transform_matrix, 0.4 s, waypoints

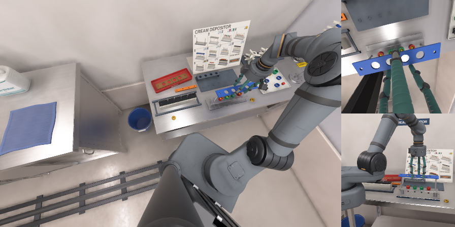R 547 89 165, 0 0 -100, 99 -16 0, 70. Base. Camera -15 201 766, 29 21 -93, 59 -81 0
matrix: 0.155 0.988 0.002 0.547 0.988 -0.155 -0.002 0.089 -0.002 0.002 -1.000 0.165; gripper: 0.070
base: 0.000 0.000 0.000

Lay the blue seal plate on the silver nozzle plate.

matrix: 0.147 0.989 0.002 0.548 0.989 -0.147 -0.002 0.090 -0.002 0.002 -1.000 0.134; gripper: 0.057
